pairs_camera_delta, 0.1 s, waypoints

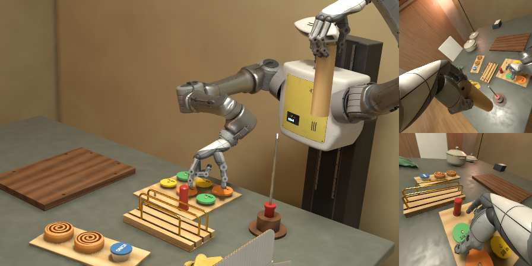R 24 159 1796, -2 100 -8, -100 -3 -6, 59, tips 10 -1 134, 16 103 135, 7 47 80, -11 44 71. L 331 -212 1501, -6 94 34, 93 -7 36, 37, tips 14 -24 133, 26 -78 135, 6 -78 135, -11 -72 131. Base. Camera 822, 5 -94 -34

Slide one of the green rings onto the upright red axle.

R: position x=-1 y=+14 z=+3 rotation rx=-0.2 ry=+0.1 rz=+0.1 grip=-1 thumb thumb_x=+0 thumb_y=+0 thumb_z=+0 index index_x=+0 index_y=+0 index_z=+0 middle middle_x=+0 middle_y=+0 middle_z=+0 ring ring_x=+0 ring_y=+0 ring_z=+0 | L: position x=+3 y=+7 z=+2 rotation rx=-0.1 ry=+0.1 rz=-0.1 grip=-14 thumb thumb_x=+2 thumb_y=-27 thumb_z=-8 index index_x=-2 index_y=+19 index_z=-5 middle middle_x=+0 middle_y=+10 middle_z=-3 | base forward=+0 left=+0 turn_left=+0.0
